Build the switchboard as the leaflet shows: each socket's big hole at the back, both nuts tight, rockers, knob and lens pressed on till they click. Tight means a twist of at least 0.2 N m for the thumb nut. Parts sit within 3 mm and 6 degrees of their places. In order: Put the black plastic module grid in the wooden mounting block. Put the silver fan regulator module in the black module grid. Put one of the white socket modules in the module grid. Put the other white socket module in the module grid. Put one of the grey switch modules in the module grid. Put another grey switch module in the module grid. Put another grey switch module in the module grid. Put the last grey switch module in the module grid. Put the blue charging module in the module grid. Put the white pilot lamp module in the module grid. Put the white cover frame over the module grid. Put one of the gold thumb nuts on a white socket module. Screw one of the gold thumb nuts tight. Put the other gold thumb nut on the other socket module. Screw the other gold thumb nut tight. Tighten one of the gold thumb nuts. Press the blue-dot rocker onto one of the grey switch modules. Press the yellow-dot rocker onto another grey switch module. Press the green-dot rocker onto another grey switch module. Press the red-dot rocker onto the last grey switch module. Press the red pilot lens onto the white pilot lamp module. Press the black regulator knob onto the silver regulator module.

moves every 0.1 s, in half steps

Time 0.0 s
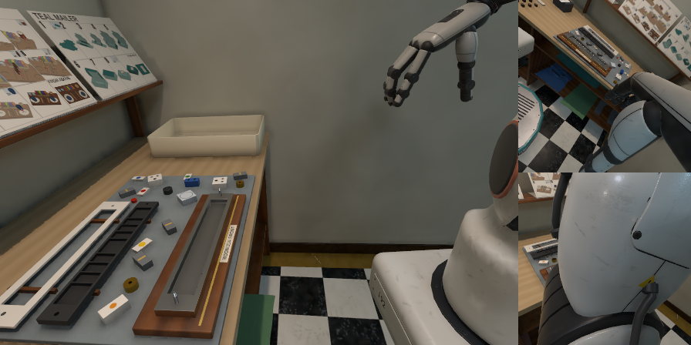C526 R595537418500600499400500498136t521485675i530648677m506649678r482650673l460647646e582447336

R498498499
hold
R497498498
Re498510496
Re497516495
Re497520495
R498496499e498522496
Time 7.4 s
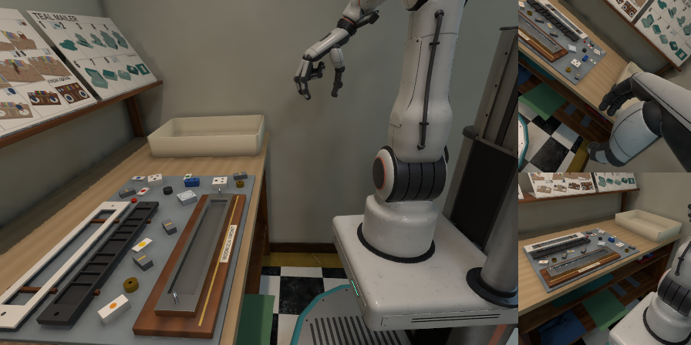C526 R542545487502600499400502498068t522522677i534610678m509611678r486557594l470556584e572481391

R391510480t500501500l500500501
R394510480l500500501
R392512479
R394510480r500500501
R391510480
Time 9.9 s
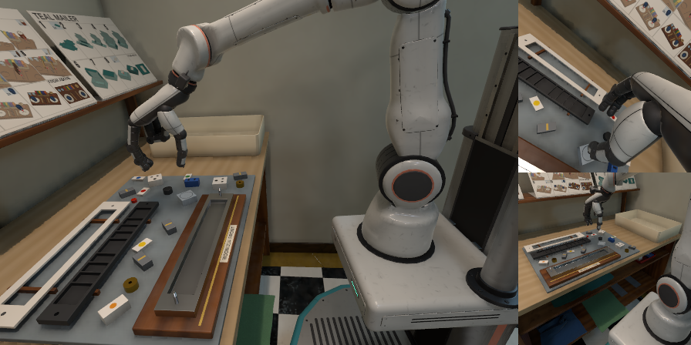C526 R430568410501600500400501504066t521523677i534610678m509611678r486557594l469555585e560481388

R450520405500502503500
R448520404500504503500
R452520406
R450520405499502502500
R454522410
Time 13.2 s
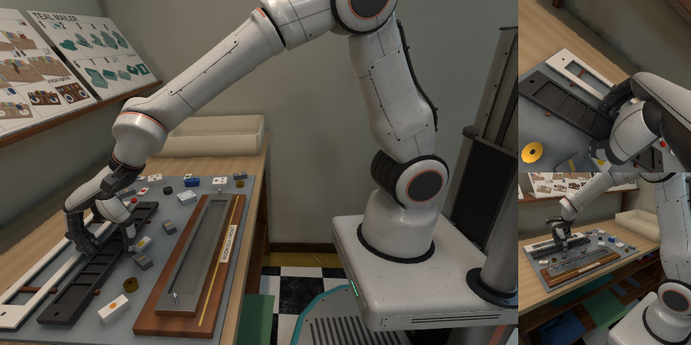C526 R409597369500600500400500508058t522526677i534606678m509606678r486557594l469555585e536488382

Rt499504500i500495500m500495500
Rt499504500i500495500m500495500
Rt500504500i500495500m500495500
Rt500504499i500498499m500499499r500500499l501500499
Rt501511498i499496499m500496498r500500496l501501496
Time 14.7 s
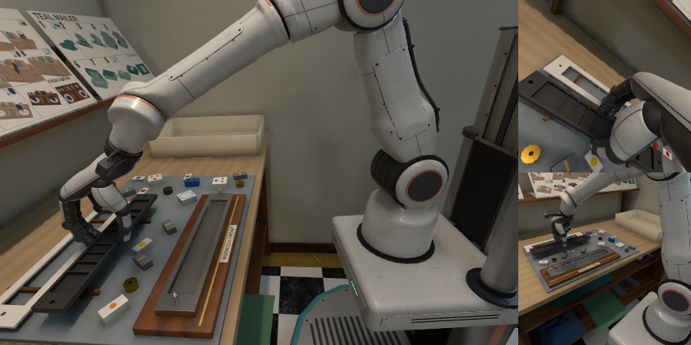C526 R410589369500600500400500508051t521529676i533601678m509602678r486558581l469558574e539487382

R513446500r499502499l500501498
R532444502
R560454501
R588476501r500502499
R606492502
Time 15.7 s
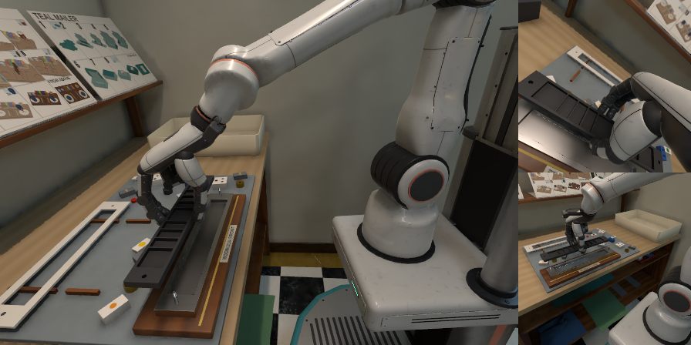C526 R453578369498600500400498509051t521529676i533601678m509602678r486561579l469559572e582481386

R574510500
R538522500
R513524500
hold
hold
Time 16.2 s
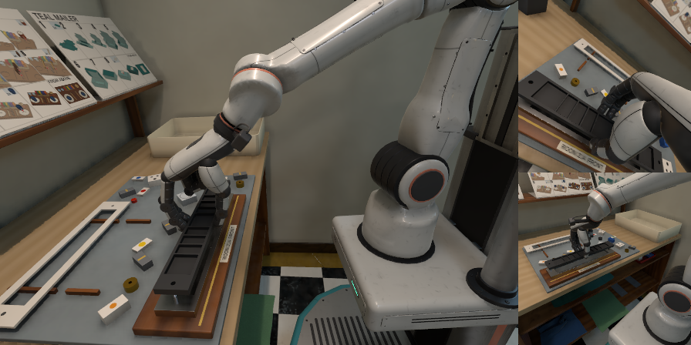C526 R461583369500600500400500508051t521529676i533601678m509602678r486561579l469559572e590482388

hold
hold
R499504502
R498508503503502500500t502519496
R498508503
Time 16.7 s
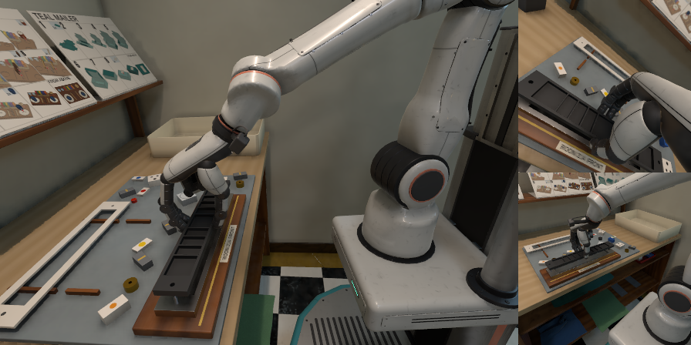C526 R461583370500600501400500509051t521530676i533601678m509602678r486561579l469559572e589482388

R499506502
R502506501
R502506501
R500506500
R500510500
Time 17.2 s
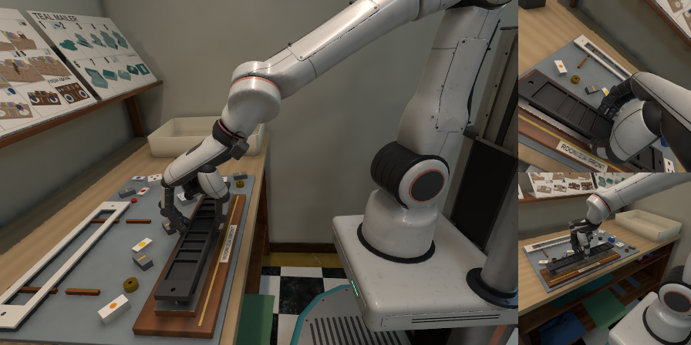C526 R460586370500600501400500509051t522530676i533601678m509602678r486561579l469559572e588482387

R502514501
R502516501
R500516500
R502514501
R502510501
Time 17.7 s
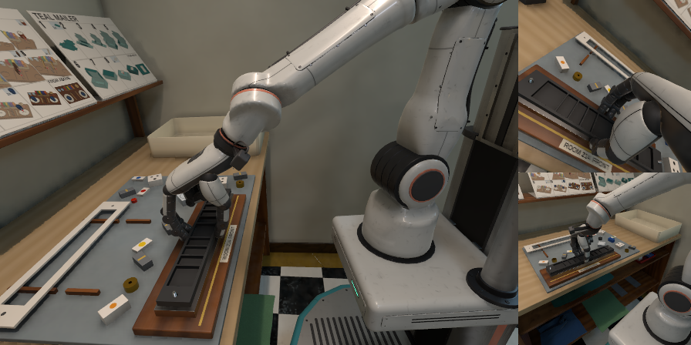C526 R461590370501600501400500509051t522530676i534601678m509602678r486561579l469559572e586482387

hold
hold
hold
R499500502t502514498i499493499m499493498
Rt501505500i500498500m500498500
R502500501t500499500i500501500m500501500
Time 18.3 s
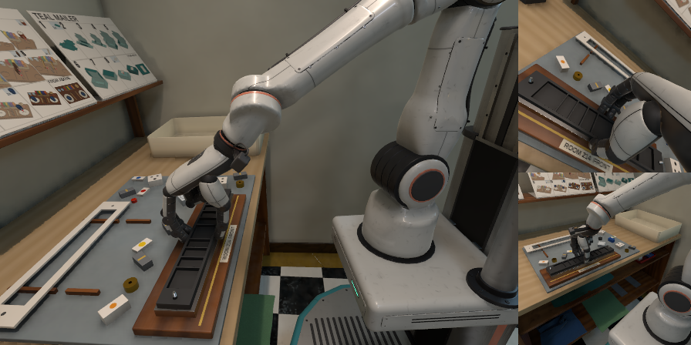C526 R460590370500600501400500509052t522528677i534602678m509602678r486561579l469559572e585482387

Rt500499500i500501500m500502500
Rt500499500i500502500m500502500
Rt500498500i500502500m500503500
Rt500495500i500506500m500507500r500499502l500499502
Rt500494500i500507500m500508500r500500505l501496504
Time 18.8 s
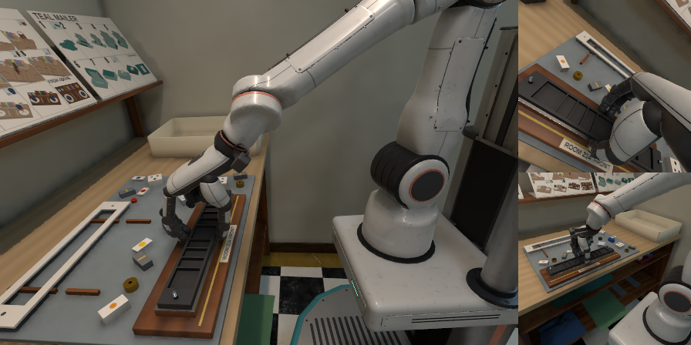C526 R461591370500600501400500509063t521524677i534608678m509608678r486561581l469558573e586482387

Rt500497500m500505500r500498505l500499506
Rr500495506l501499504
R500496500r500497506l501499507
R500486500r500500503
R500474500r500500503l501500505
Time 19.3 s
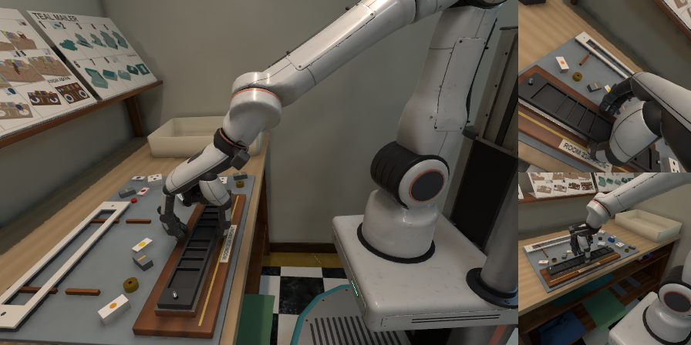C526 R460589370500600501400500509068t521522677i534611678m509612678r486557589l470555583e586482387

R502460501r500500503
R502452501r500500503
R500456500r500500503
R500470500
R500486503
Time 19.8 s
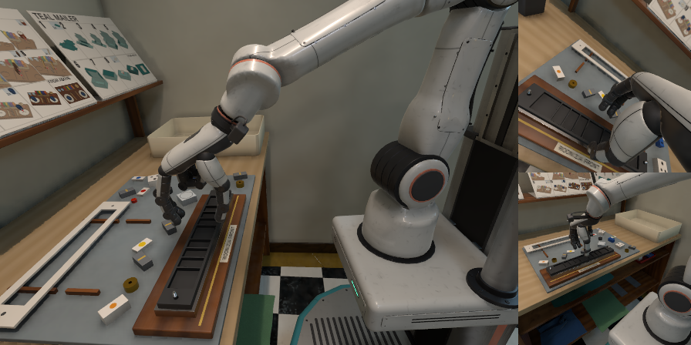C526 R461579370500600501400500509068t521522677i534611678m509612678r486557594l470556584e591483388

R500494503
hold
R500500500
hold
Rt500496501i499506501m500493498
Rt500485502i496517502m498475484
Rt500476501i493529500m498457459
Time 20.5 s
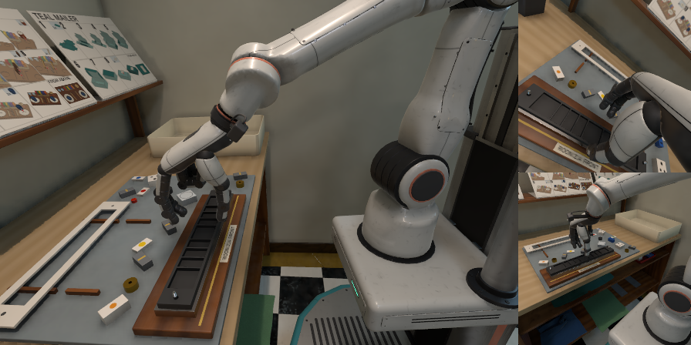C526 R461579370500600501400500509073t521515678i532620680m508599672r486557594l470556584e591483388

Rt500474499i492526498m500462439
Rt500478497i492516497m501481450
Ri497507498m501496480
Ri498503499m501500492
hold
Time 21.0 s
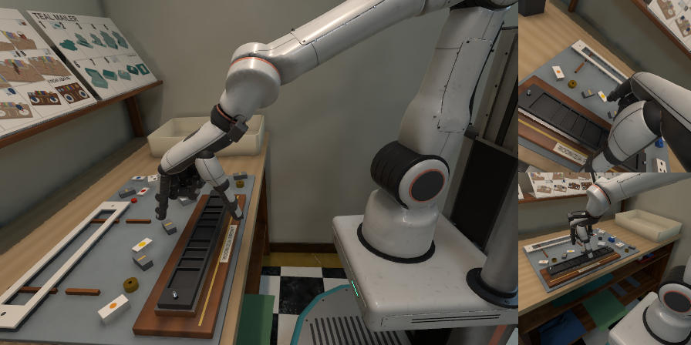C526 R461579370500600501400500509099t521485675i523648677m508562609r486557594l470556584e591483388

R500500503500498500500t500507502i499497501
R494500518500494500500t500513501i499492501
R487500533500488500500t500515501i499488501
R480498548498482499500t500511499i500489500
R478498557497478500500t500510500i500488500
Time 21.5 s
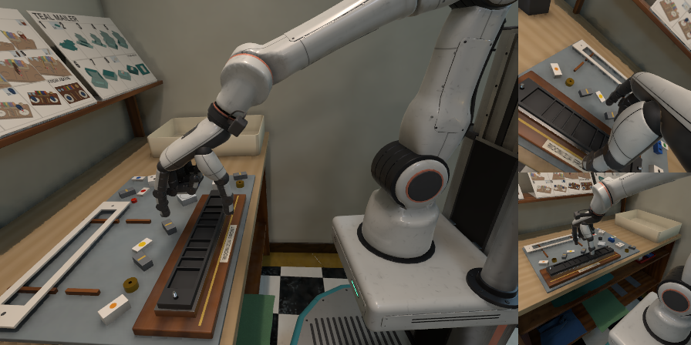C526 R458579376501600501400501500076t522501677i521634678m509562605r486557594l470556584e588482386

R473498563499478502500t500512500i500488500
R475500564502478501500t500514500i500488500
R475498564502476501500t500511500i500488500
R473498567499474502500t500510500i500488500
R469500575499472502500t500509500i500488500
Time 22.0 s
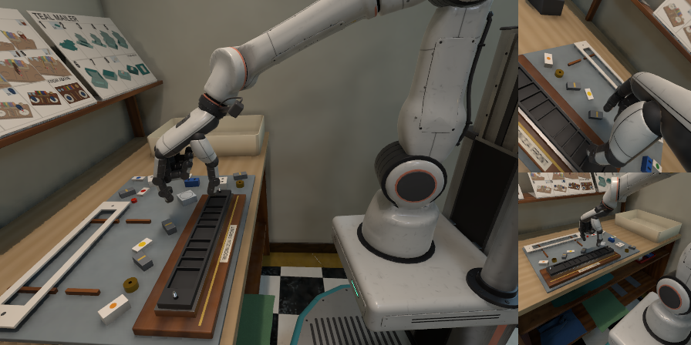C526 R450578393500600500403500477048t522519677i521614678m509562605r486557594l470556584e576481384

R469502582502470501500t500509500i500490500
R466500585502466501500t500502500i500495500
R465502587500466500500t500502500i500497500
R466508585500468500500t500499500i500499500
R472520575500472500500t500506499i500493499m500500499r500500499l500500499
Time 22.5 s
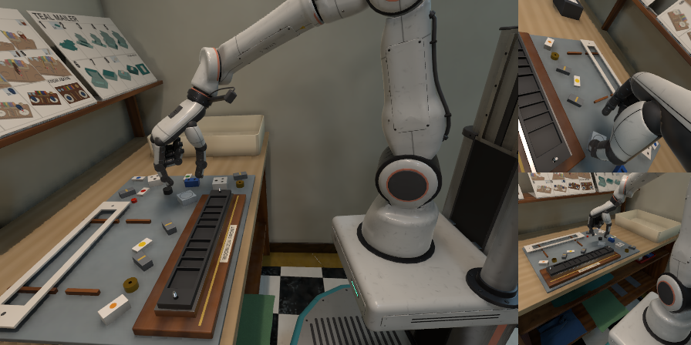C526 R441579416500600500414500448036t522526677i522604678m509562605r486557594l470556584e554483394

R482540549500482500500t500503500i500499500m500500501r499500500l500499500
R491552524501490498500t500506499i500495499m500500499r500500499l500500499
R499548507t500500501i500502500m500500501r500501500l500500501
R502534501502500501500
R503516500r500500501
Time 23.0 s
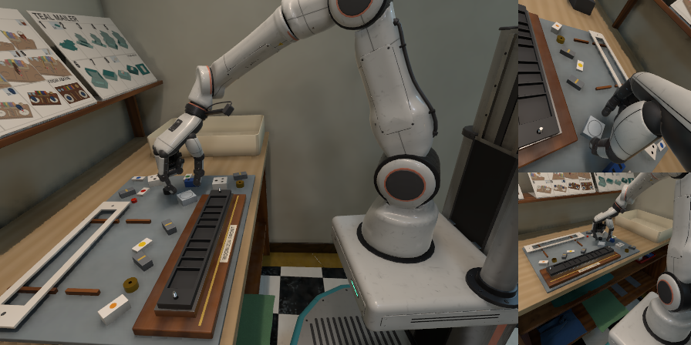C526 R438591423501600499420500440031t522530677i522602678m509562605r486557593l469556585e544487401

hold
hold
hold
R501498498
R501498496
hold
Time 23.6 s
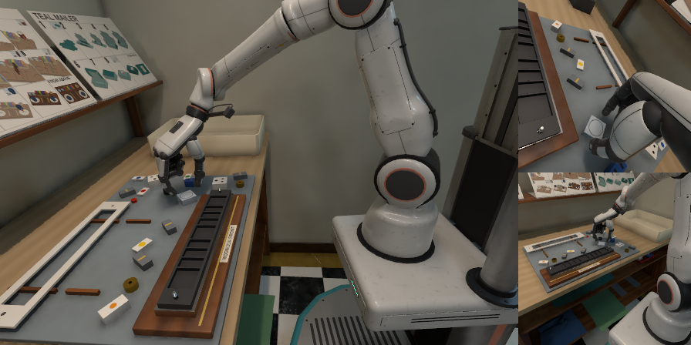C526 R438591423500600500420500441032t522529677i522603678m509562605r486557594l469556585e544486401

hold
hold
R501510498
R501520498
R501526498
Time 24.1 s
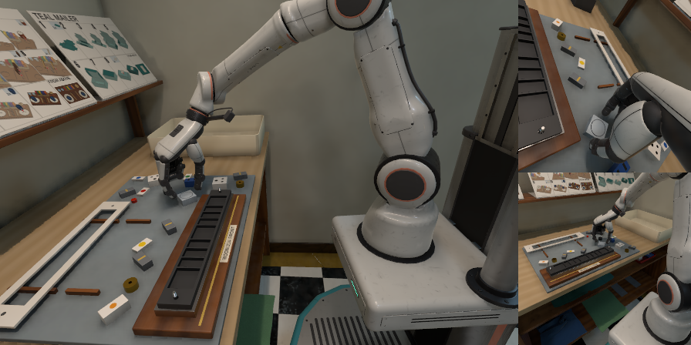C526 R438594422500600500420500441032t522529677i522603678m509562605r486557594l469556585e544487401

R501524498
R503516500
R502508501
hold
hold
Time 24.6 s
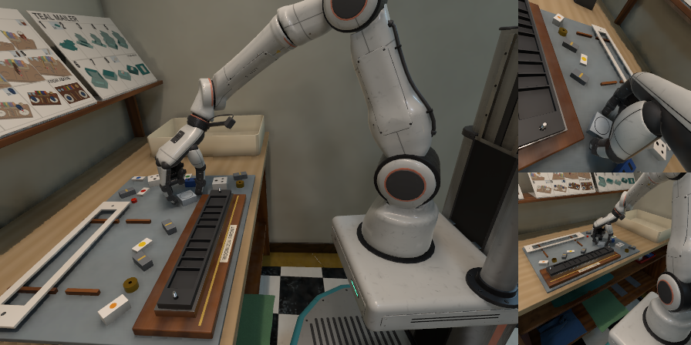C526 R438598422500600500420500441032t522529677i522603678m509562605r486557594l469556585e542488402

R501498498
hold
Rt500505499i500499500
Rt500507499i500497500
Rt500506500
Ri500497500
Rt499503500i499497500
Rt499499500i499497500
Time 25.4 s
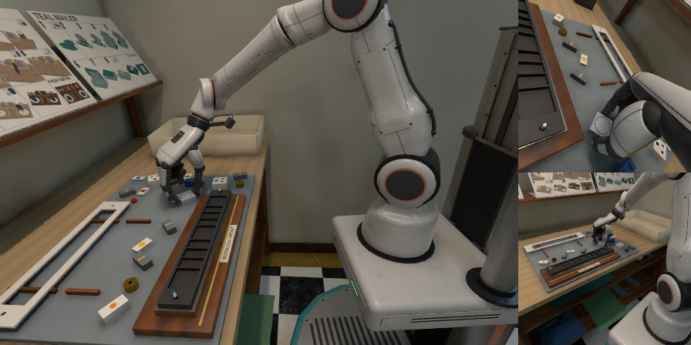C526 R438598422500600500420500441023t521536677i521600678m509562605r486557594l469556585e542487402

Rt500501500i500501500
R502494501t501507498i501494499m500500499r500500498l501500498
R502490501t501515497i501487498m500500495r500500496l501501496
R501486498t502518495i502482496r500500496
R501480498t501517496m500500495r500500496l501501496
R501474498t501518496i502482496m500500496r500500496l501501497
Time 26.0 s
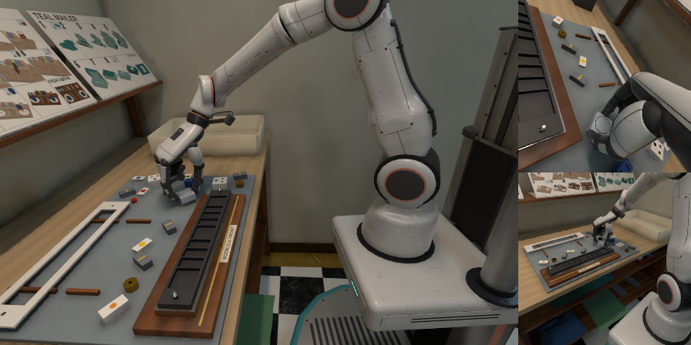C526 R438595422500600500420500441020t522539676i522598678m509562600r486557589l470557581e543487401

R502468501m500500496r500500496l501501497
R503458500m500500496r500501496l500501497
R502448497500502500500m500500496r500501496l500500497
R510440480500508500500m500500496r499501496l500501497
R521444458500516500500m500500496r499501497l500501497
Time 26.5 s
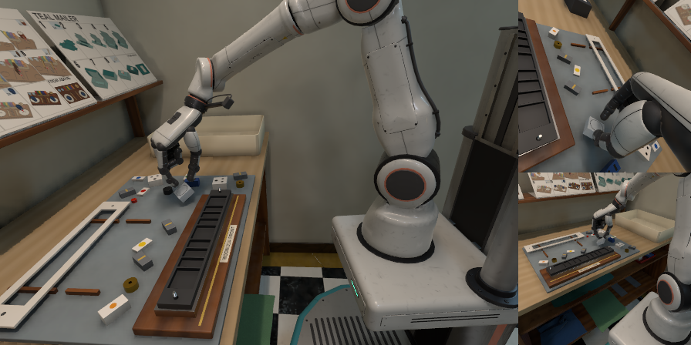C526 R438583421500600500418500443000t522552674i523585675m509562593r486558583l470558575e549485398

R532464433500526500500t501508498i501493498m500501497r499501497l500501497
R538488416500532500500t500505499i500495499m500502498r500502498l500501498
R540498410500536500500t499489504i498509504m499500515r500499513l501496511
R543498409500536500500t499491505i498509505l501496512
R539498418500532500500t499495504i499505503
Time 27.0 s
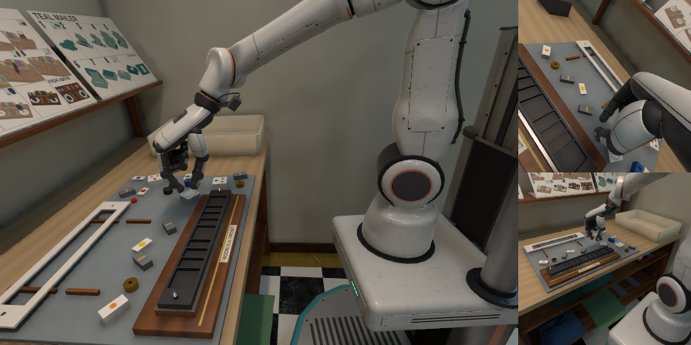C526 R448579399500600500405500470004t522550676i522587678m509561602r486557591l470555582e571481385

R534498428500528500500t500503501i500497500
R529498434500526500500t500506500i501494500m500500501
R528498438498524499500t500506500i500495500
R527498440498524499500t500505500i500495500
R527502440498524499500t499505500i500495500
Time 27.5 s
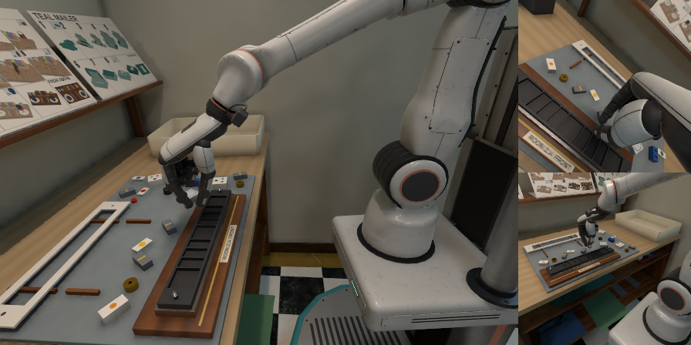C526 R457579381500600501400500495000t522556677i523581678m509562606r486557594l470555585e587482384

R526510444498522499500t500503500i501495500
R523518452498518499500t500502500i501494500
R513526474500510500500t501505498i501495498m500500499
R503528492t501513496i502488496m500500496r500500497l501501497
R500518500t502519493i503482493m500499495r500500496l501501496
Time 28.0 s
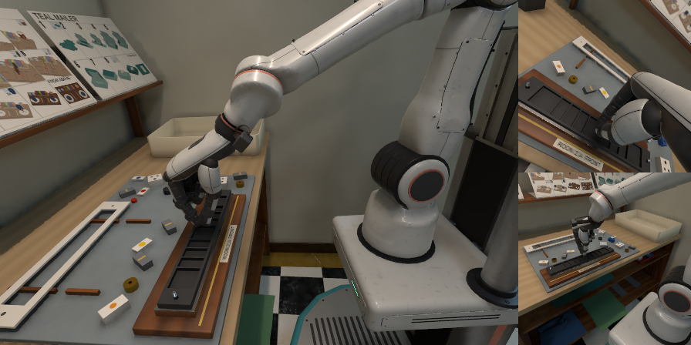C526 R461583371500600501400500508000t522559677i523576678m509562605r486557594l470555584e590482387

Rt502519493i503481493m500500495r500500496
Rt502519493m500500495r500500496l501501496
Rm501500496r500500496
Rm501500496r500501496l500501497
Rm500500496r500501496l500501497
